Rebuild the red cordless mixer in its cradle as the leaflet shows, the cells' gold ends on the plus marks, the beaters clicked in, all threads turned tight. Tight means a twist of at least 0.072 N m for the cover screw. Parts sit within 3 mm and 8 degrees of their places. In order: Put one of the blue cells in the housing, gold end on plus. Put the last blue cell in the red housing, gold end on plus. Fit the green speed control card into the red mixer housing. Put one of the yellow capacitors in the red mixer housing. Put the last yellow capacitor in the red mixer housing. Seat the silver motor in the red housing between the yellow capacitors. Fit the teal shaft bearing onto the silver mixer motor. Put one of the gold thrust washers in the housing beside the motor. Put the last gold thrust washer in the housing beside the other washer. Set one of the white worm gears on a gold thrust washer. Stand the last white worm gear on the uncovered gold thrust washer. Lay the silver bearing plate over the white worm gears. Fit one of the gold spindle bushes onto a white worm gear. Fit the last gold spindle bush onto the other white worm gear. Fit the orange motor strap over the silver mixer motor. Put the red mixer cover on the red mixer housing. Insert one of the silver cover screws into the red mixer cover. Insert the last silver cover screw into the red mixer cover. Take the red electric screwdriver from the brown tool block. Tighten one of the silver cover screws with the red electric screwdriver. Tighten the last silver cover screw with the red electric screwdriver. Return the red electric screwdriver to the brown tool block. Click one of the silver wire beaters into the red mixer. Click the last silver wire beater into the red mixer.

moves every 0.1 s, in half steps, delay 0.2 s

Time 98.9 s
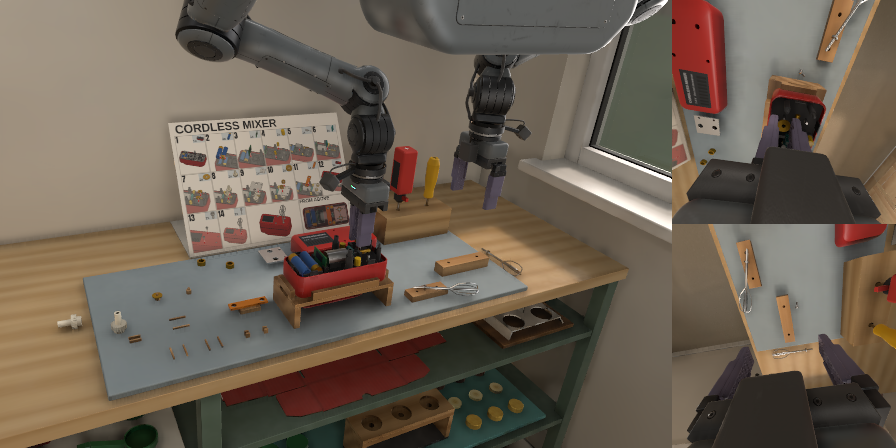C526 R580614523500600500453500588094e644510543 L522630494500600500547500412018e454532483

L500502498
hold
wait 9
L502500500
hold
hold
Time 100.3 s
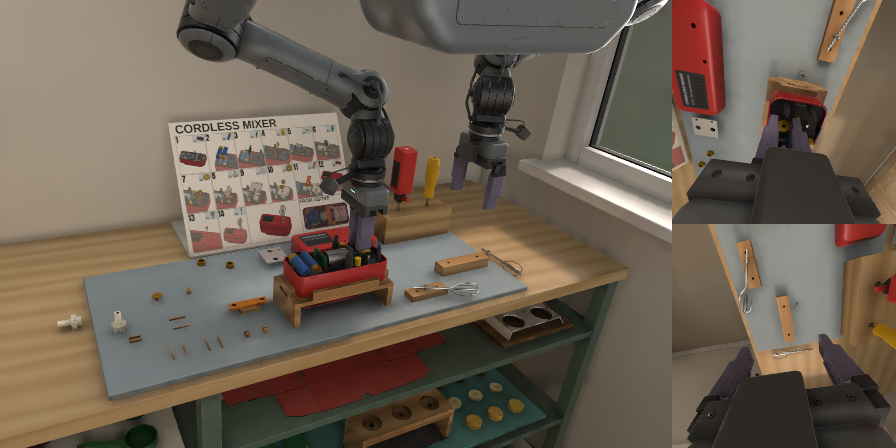C526 R580614523500600500453500588094e644510543 L522631494500600500547500412018e455532483

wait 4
L500500502500500500510
L500500502500500500505
hold
hold
L500492500
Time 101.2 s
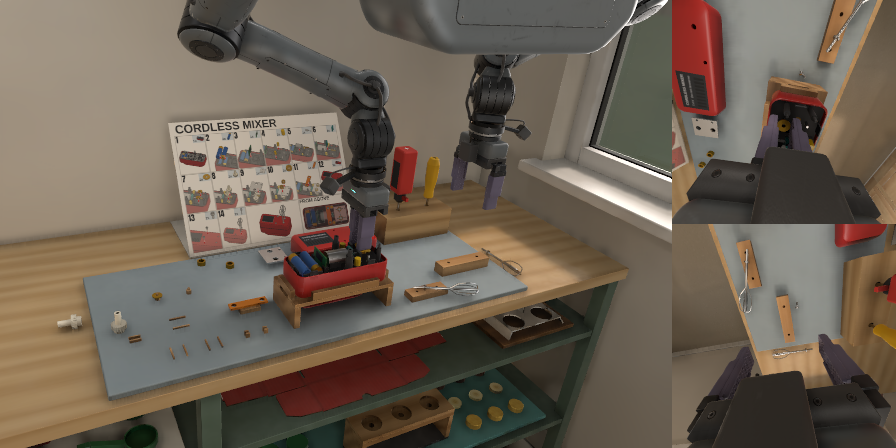C526 R580614523500600500453500588094e644510543 L522631494500600500547500412028e455532483

L500478500
L498462500
L492444499e487468513
L476436496500500500510e478444522
L457444492e462432516
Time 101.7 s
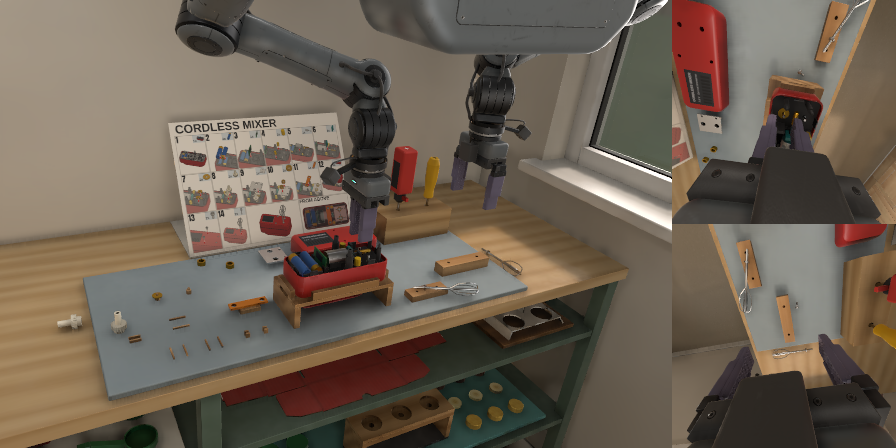C526 R580614523500600500453500588094e644510543 L521623494500600500547500412023e453528485

L431462485e441444490
L407482481
L394502479
L388516479e410488417
L388528479e419492410
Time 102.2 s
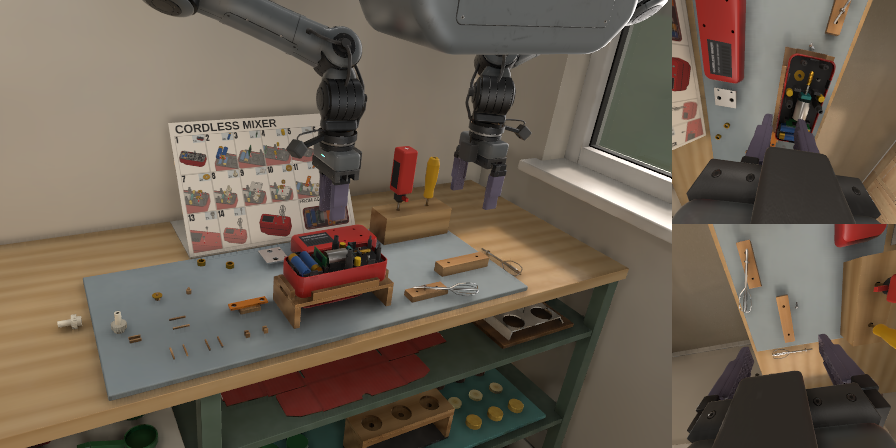C526 R580614523500600500453500588094e644510543 L501615490500600500547500412033e434515479

L388536477
L392540479
L394544479
L394548479e465488430
L394552477
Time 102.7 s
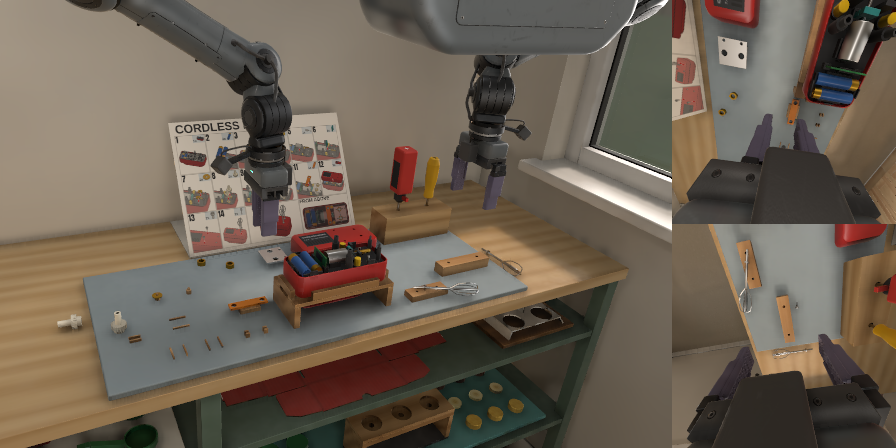C526 R580614523500600500453500588094e644510543 L470624485500600500547500412033e416512454

L395552482
L397554480
L403552480
L413550483
L425544487
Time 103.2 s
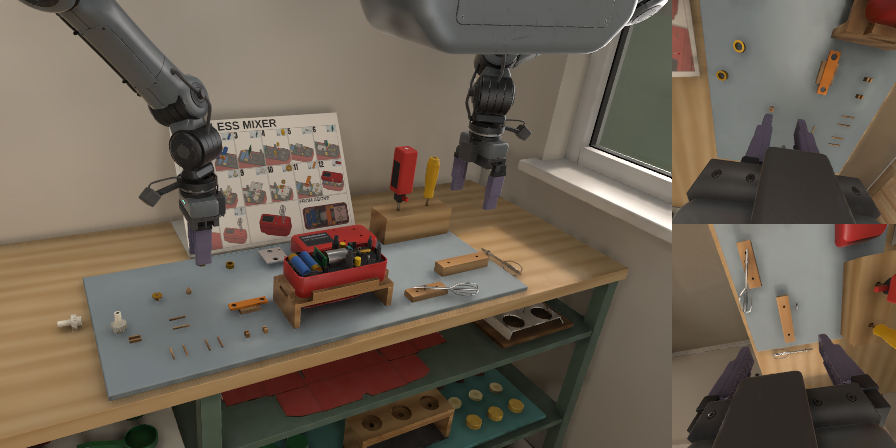C526 R580614523500600500453500588094e644510543 L442639479501600500547500411033e411512440

L441536488
L459528492
L476520496
L488512499
hold
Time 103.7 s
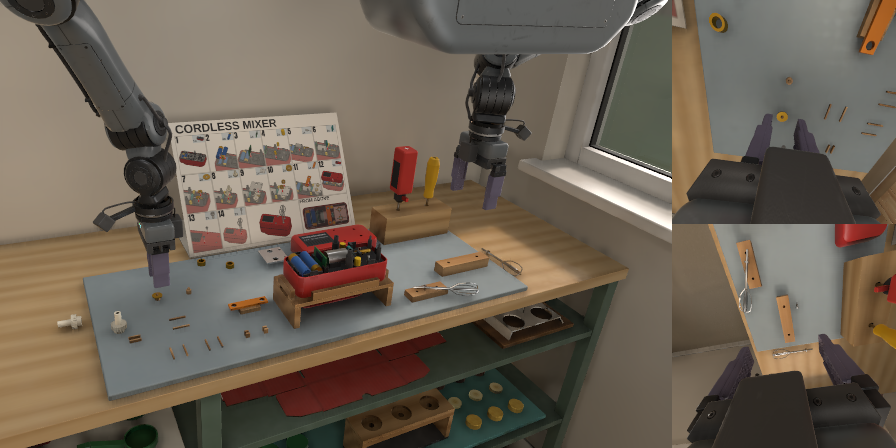C526 R580614523500600500453500588094e644510543 L427648476500600500547500412033e412515438

hold
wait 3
L500506500
L500512500
L502514500
L500514500
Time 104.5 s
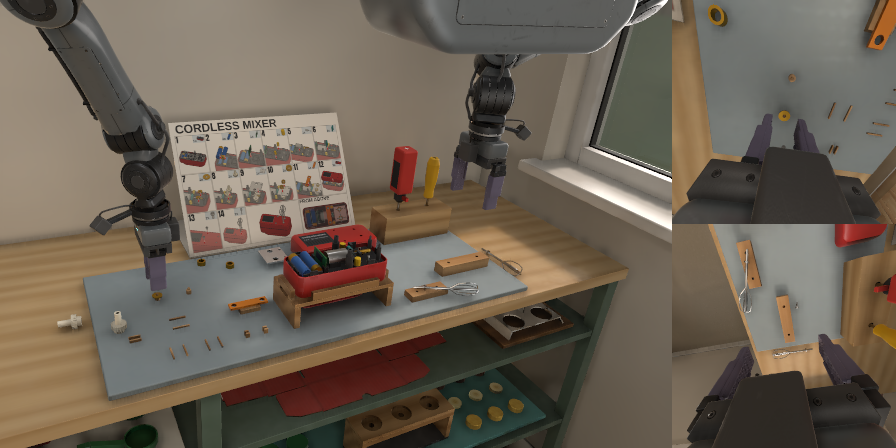C526 R580614523500600500453500588094e644510543 L427650476500600500547500412033e412517439

L500516498
L500518498
L500516500
L500512502
L500510500
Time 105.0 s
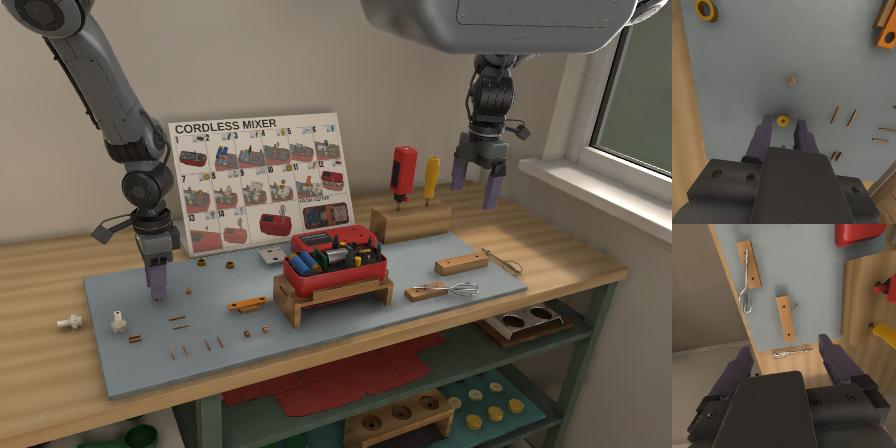C526 R580614523500600500453500588094e644510543 L427654476500600500547500412033e414520440

L500508500500500500481
hold
hold
hold
hold
